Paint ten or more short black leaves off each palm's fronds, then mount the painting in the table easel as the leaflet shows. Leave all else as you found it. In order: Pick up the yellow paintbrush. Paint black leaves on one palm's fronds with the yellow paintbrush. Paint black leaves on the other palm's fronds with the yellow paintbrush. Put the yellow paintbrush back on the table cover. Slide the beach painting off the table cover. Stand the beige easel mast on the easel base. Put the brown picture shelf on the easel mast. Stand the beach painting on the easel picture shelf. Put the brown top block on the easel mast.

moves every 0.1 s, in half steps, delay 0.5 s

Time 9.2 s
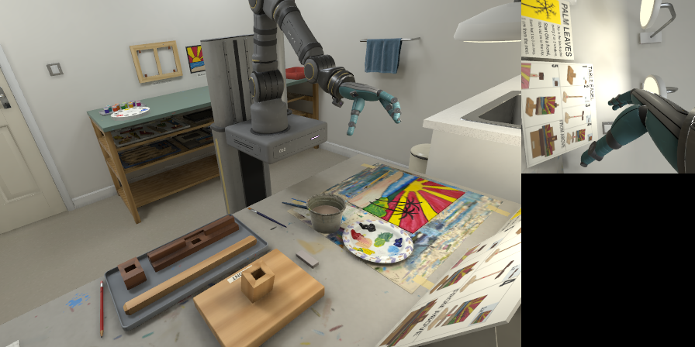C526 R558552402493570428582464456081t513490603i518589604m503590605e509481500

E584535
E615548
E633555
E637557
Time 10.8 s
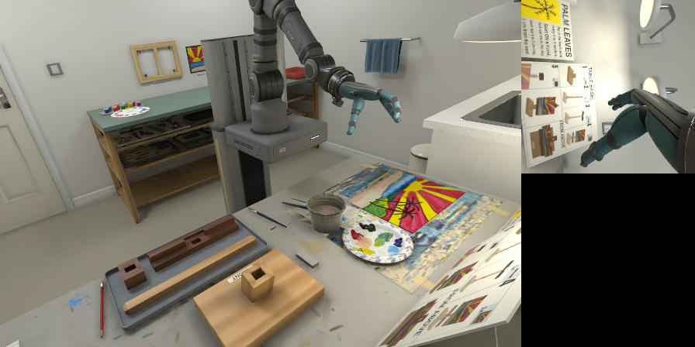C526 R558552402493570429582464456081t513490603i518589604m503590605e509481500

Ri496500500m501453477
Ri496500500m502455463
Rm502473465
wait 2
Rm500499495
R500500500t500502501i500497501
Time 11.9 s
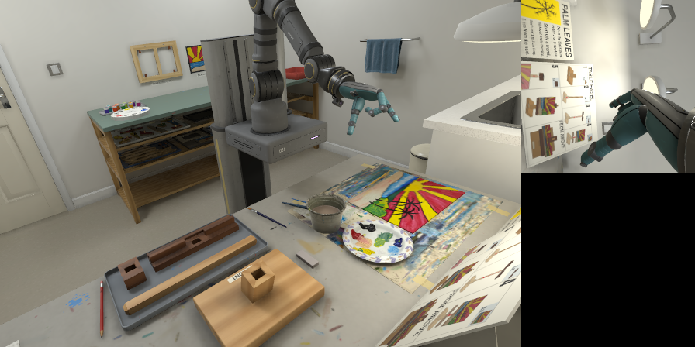C526 R558552402493570429582464456060t513490603i513588604m505537565e509481500

R536552571520504496500i500490491
R537558578522506495500t497498492i500490495
R540560582522506495500i501491499
R540562582525506494500t499499487i502488500
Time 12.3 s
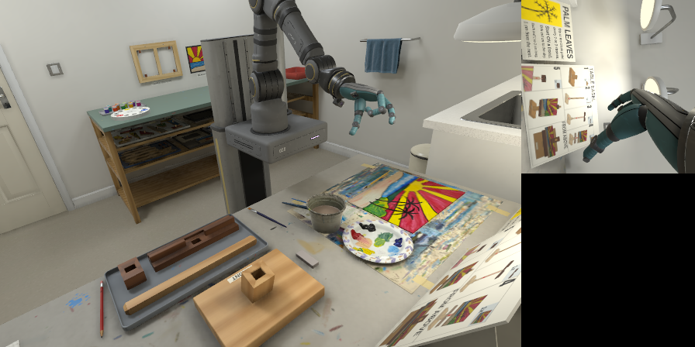C526 R559555405492572431581464454044t512499603i513574600m505537562e509481501

R540560582525506494500t499506491i501490500
R540562582525506494500t501511495i501495500
R540562582524506496500t501511497i500497500
R540562582524506496500t501510499
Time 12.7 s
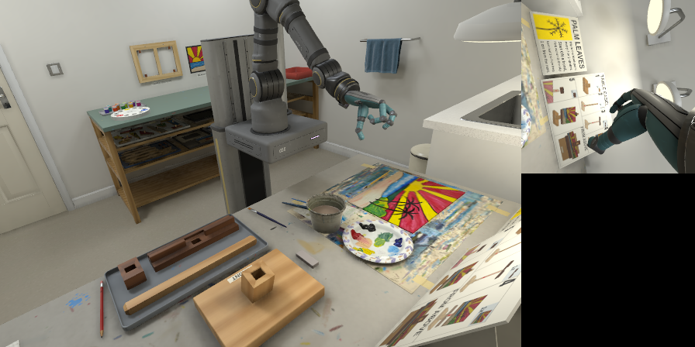C526 R566565419492580441579468447030t514507599i514563591m505537562e510480502

R540560582525508494500t501509500
R540560582523506494500t501509500
R540562582523506494500t500502499i501494498m500500499
R540562582522506495500t500498500i500499500m500500501
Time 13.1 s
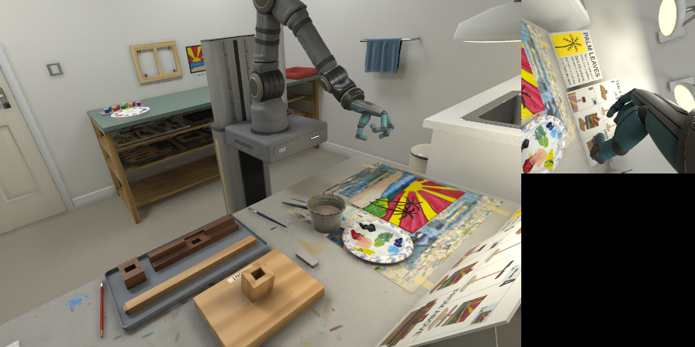C526 R573577434493588454576474440018t514515591i515554592m505537562e514481500

R540562582525506494500t500501500
R538562581525506494500t500504498i500497498m500501500
R538562581525506494500t501512495i502490494m500500497
R538562581524506496500t500502500i500501500m500500499
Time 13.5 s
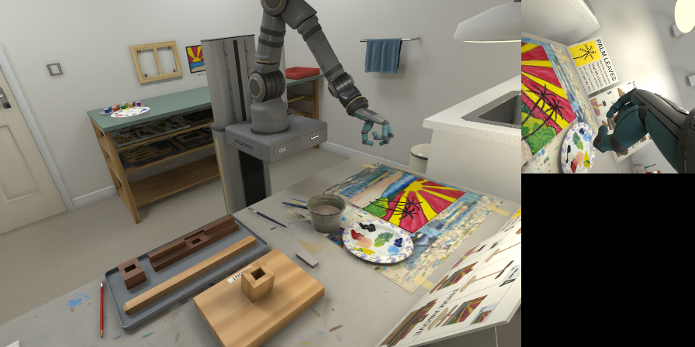C526 R581588450495594467572481434007t514525591i515552592m505536562e520483496

R539562579522506495500m500500501
R536564576522506495500
R528560561518504495500m500500501e553550470
R520556545513504495500
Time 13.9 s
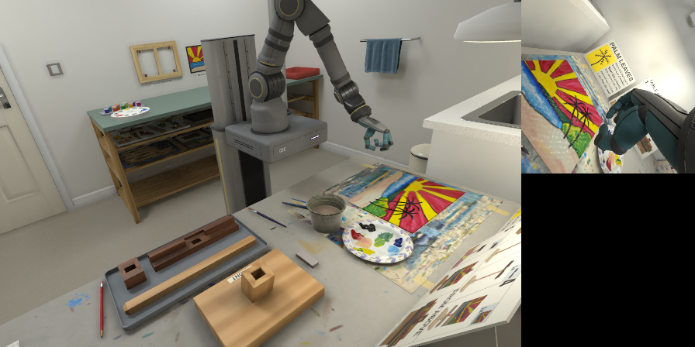C526 R588599465496598482569489428003t514527589i516548589m505537562e530488491

R512552530509502495500
R507550521508502497500
R505548513
R502548510
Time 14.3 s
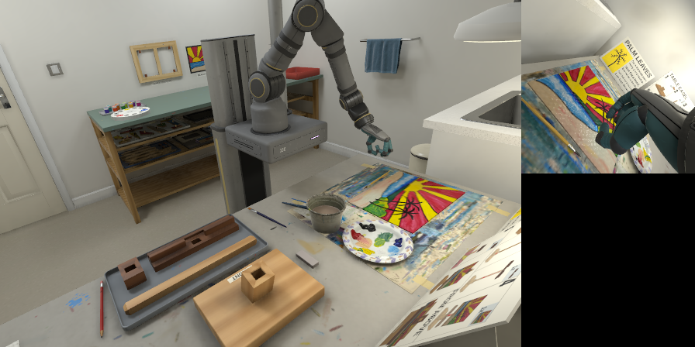C526 R595611480498600495566497425005t514527590i515552591m505537562e540496486

R499542506
R497534501
R498520499
R498510499
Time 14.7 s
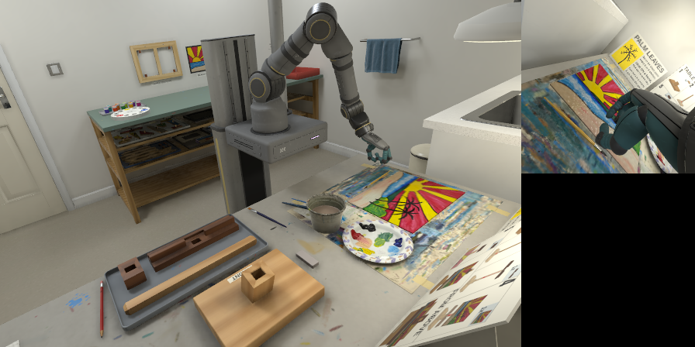C526 R597620485500600500565500424005t514527591i515552591m505537562e547504482

hold
hold
hold
hold
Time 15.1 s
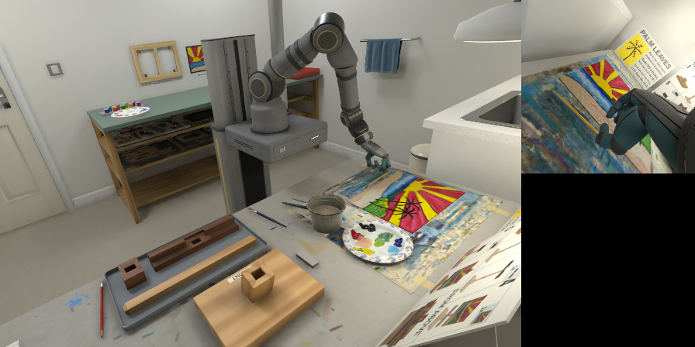C526 R597627485500600500565500424005t514527591i515552591m505537562e551510481

hold
R500498500
hold
hold
R499498497
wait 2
R498512499
R497524501
R497534501
R498536499
R496532498
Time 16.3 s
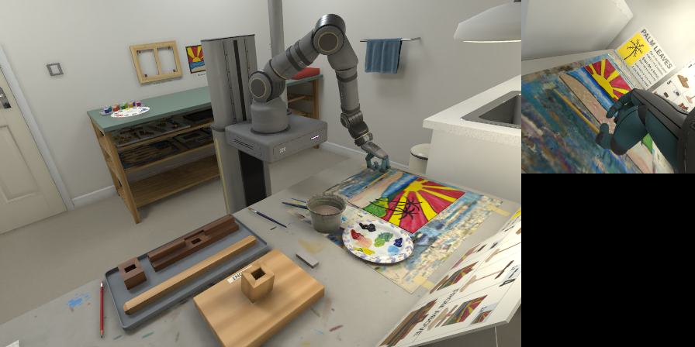C526 R597627485500600500565500424005t514527591i515552591m505537562e551510481

R498526499
R498518499
R499516497
hold
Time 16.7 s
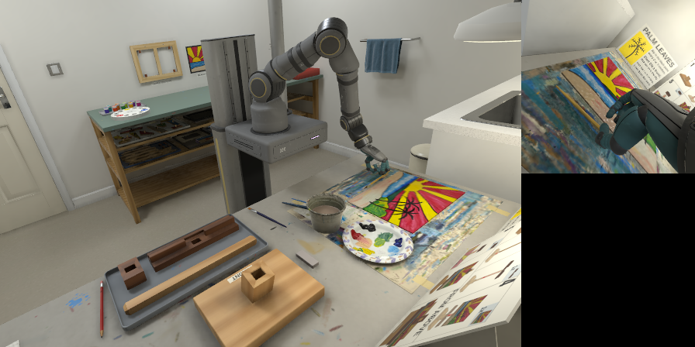C526 R596632486500600500565500424005t514527591i515552591m505537562e554515480

hold
hold
Rt500504500i500498501
R500500500t500506500i500496501
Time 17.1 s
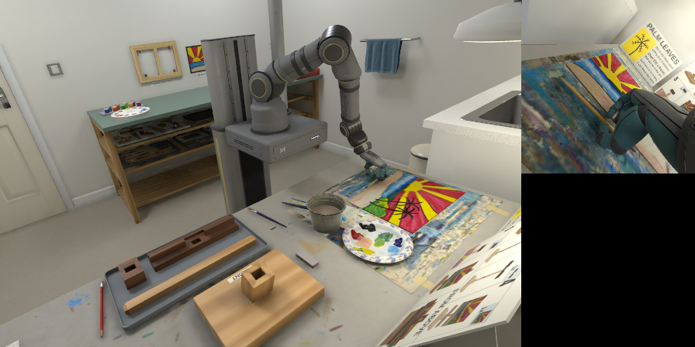C526 R596636486500600500565500424005t514527591i515552591m505537562e556518480

hold
Ri500495500
Rt501503500i501495500
Ri501495500
Rt500500499i500498499
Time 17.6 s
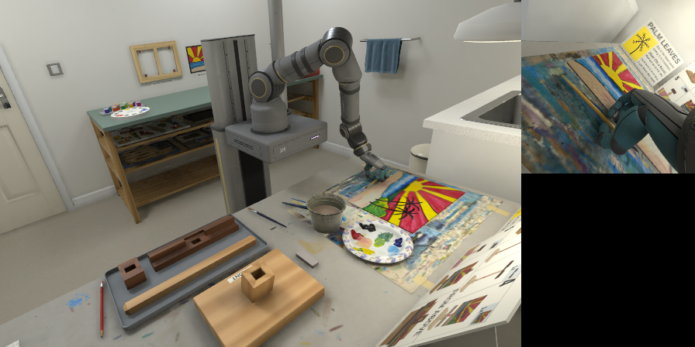C526 R596637485500600500565500424003t514528591i515551591m505537562e556519480

Rt500502497i500497497m500500498
Rm500500497
Rt501504498i501496498
Rt501505498i501495498m500500497
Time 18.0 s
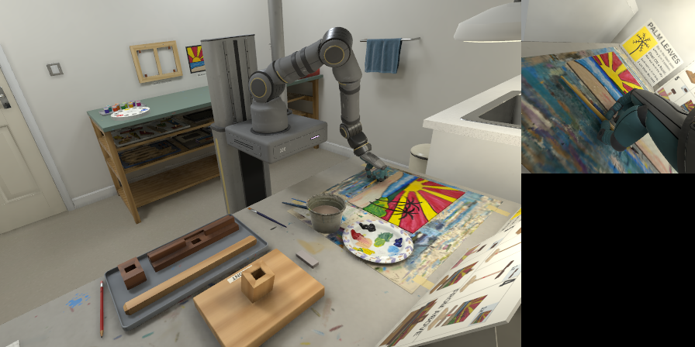C526 R596637486500600500565500424000t514532591i515547592m505537562e556519480

Rm500500497
hold
hold
R498494499m500500497
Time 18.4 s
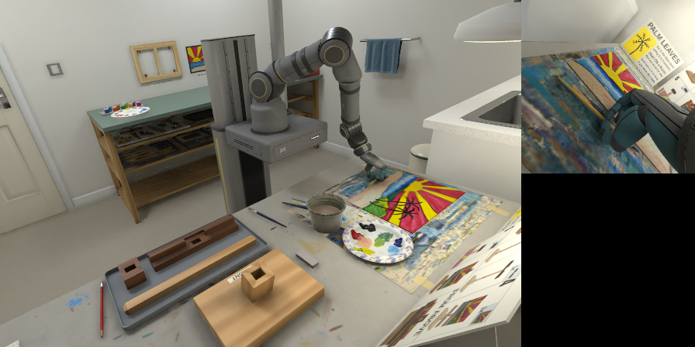C526 R596637486500600500565500424000t514532590i516547591m505537560e556519480

R498488499
R499482497
R498480495m500501498
R495480484502496501500
